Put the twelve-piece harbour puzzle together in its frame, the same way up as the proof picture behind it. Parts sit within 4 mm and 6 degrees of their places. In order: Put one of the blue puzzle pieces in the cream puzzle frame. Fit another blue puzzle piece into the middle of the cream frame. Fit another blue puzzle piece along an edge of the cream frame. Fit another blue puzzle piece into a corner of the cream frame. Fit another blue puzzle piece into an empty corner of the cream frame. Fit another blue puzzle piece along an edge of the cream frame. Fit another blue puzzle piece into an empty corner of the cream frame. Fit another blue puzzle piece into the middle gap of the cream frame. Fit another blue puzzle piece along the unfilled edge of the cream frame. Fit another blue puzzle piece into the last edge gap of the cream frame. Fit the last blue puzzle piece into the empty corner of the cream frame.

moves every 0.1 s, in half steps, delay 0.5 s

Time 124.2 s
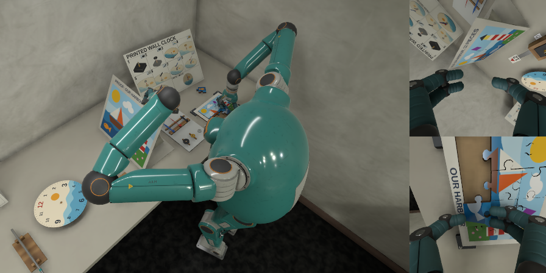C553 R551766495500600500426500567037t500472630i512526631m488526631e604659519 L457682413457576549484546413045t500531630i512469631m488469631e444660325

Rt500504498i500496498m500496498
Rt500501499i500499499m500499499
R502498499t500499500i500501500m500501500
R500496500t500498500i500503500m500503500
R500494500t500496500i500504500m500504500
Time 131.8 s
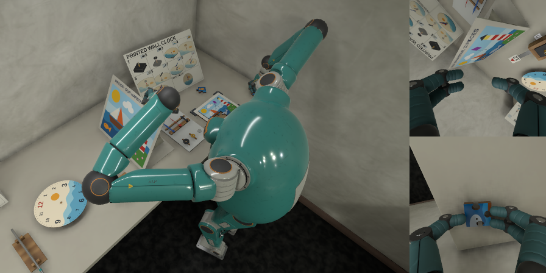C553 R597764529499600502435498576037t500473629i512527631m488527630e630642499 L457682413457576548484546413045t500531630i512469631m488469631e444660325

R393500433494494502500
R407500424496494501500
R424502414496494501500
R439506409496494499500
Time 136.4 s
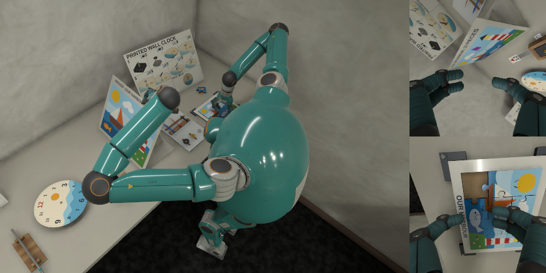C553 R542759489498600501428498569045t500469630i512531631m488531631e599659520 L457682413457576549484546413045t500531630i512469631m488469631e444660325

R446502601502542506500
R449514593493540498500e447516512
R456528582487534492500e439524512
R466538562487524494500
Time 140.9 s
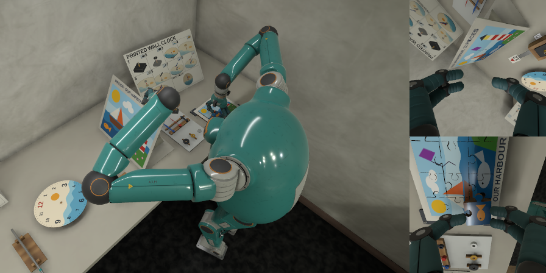C553 R536760478500600501578501437037t500473630i512527631m488527631e586668524 L457682413457576548484546413045t500531630i512469631m488469631e444660325

R494508506499502496500
R495508504
R496508501
R500506500
hold
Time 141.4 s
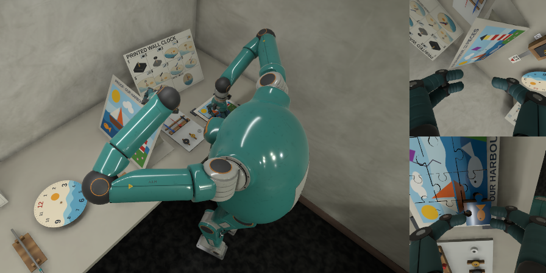C553 R536763477500600500574500433037t500473630i512527631m488527631e584672524 L457682413457576549484546413045t500531630i512469631m488469631e444660325

R500500500
R497500499
hold
R501500497
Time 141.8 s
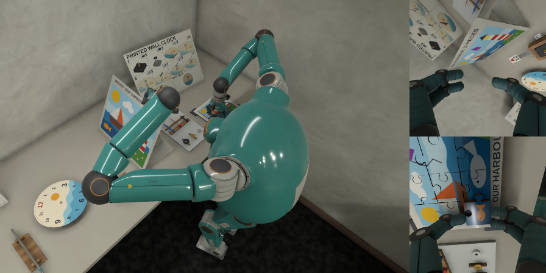C553 R535765478502600499573498432037t500473630i512527631m488527631e583673524 L457682413457576549484546413045t500531630i512469631m488469631e444660325

hold
R501502502
R501502502i500496499m500495498
hold
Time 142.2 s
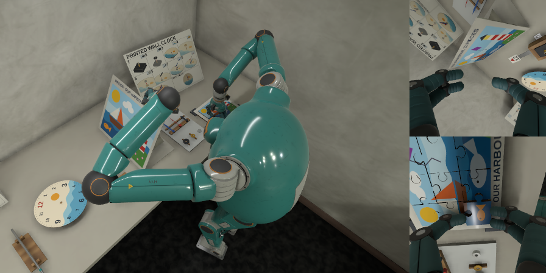C553 R535765477502600499573498432037t500473630i512527631m488527631e583673524 L457682413457576549484546413045t500531630i512469631m488469631e444660325

hold
hold
R500502500500498500500
R498506501500496500500
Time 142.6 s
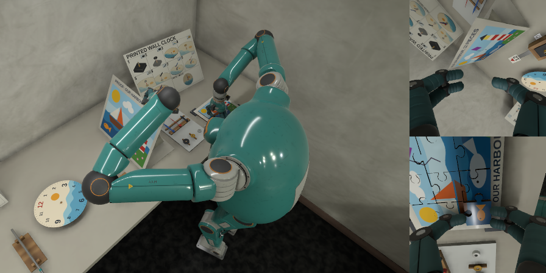C553 R535766478502600499573498432037t500473630i512527631m488527630e583673524 L457682413457576549484546413045t500531630i512469631m488469631e444660325

hold
R500502500t500504498i500497499m500496498
Rt500501500i500499500m500499500
R502498499t500499500i500501500m500501500
R500496500t500498500i500502500m500502500
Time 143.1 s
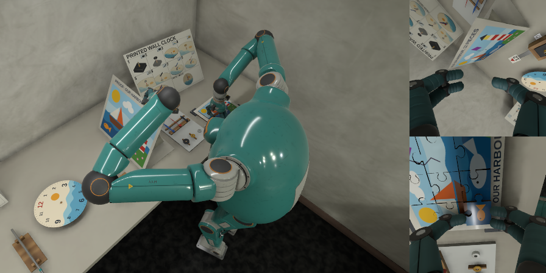C553 R535766478502600499574498433037t500473630i512527631m488527630e583673524 L457682413457576549484546413045t500531630i512469631m488469631e444660325

R500494500t500496500i500504500m500504500
R500486500m500503500
R500480500t500496500i500503500m500503500
R498478501500502500500t500494506i500510511m500510511
R499480503t500489514i500512516m500512516
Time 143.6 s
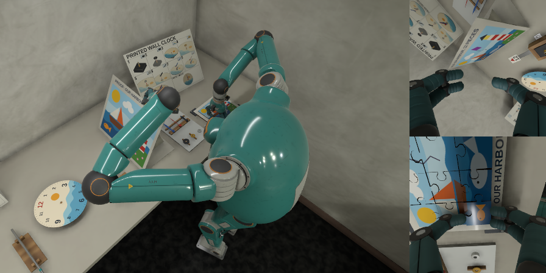C553 R535766477502600499575498433038t500473630i512527631m488527630e583674524 L457682413457576549484546413045t500531630i512469631m488469631e444660325

R499482504503504501500t500488514i500509512
R499482504i500505506m500505506
R497482505501504502500
R497482505
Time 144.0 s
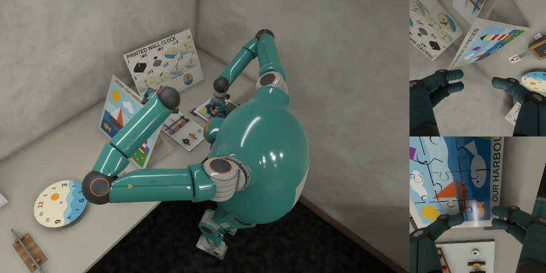C553 R535763477502600499575498433046t500468630i512531631m488531631e584671524 L457682413457576549484546413045t500531630i512469631m488469631e444660325

R499482504500504500500
R497482503e513504500
R497482505501504502500e527532497
R500482506503504501500e535552499
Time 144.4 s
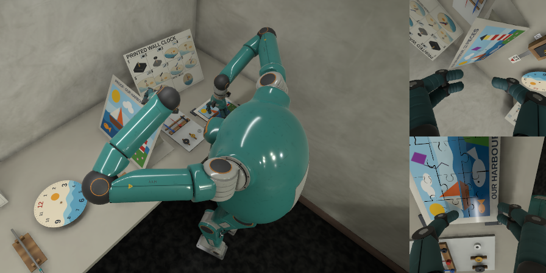C553 R535759478501600500573499432071t500456645i512543646m488544646e585669524 L457682413457576549484546413045t500531630i512469631m488469631e444660325

R500482506e531554498
R497476510501506502500e526538495
R492448526503520503500e528492497
R486420545504534505500e528444495
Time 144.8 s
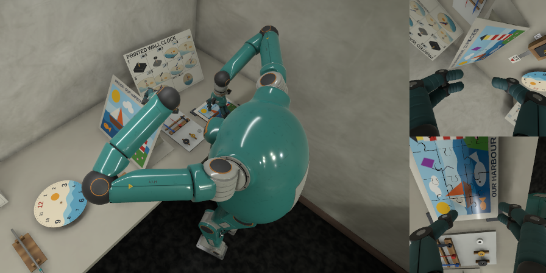C553 R534755479500600500571500430073t500455645i512545647m488545646e589670523 L457682413457576549484546413045t500531630i512469631m488469631e444660325

R481414557504544507500
R480430560502546506500
R481446557502542506500
R484464548502536506500
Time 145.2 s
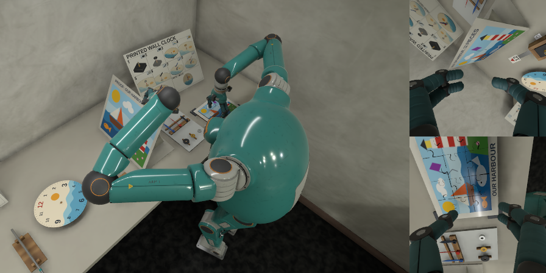C553 R534750481499600501567501426073t500455645i512545647m488545646e595676523 L457682413457576549484546413045t500531630i512469631m488469631e444660325

R489482535502528506500
R491492524501518504500
R496498512501508502500
hold
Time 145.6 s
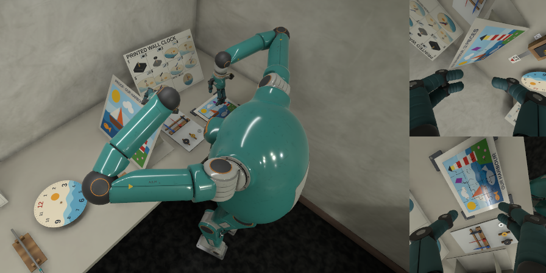C553 R530733494496600505541506409073t500455645i512545647m488545646e601664521 L457682413457576549484546413045t500531630i512469631m488469631e444660325

hold
hold
hold
hold
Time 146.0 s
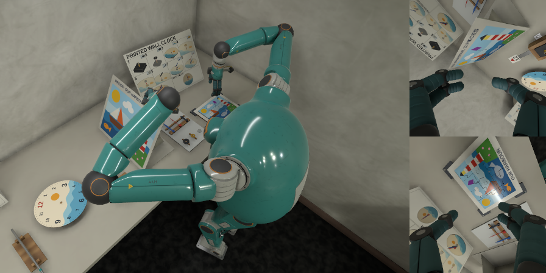C553 R528729500494600507523508403073t500455645i512545647m488545646e602662520 L457682413457576549484546413045t500531630i512469631m488469631e444660325

hold
hold
hold
hold
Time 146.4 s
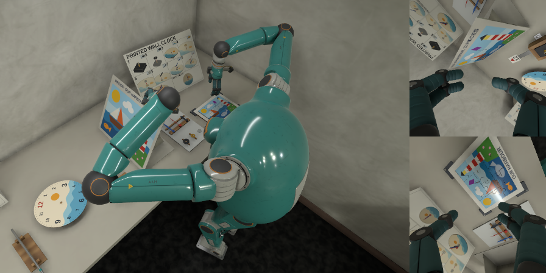C553 R528729501494600507523508403073t500455645i512545647m488545646e602662520 L457682413457576549484546413045t500531630i512469631m488469631e444660325

hold
hold
hold
hold
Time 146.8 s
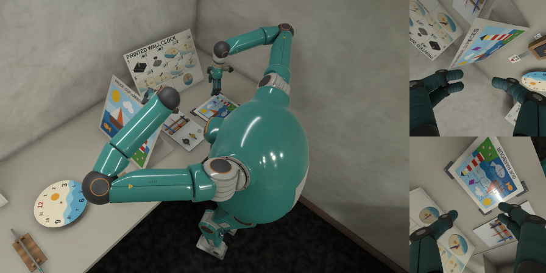C553 R528729501494600507523508403073t500455645i512545647m488545646e602662520 L457682413457576549484546413045t500531630i512469631m488469631e444660325

done
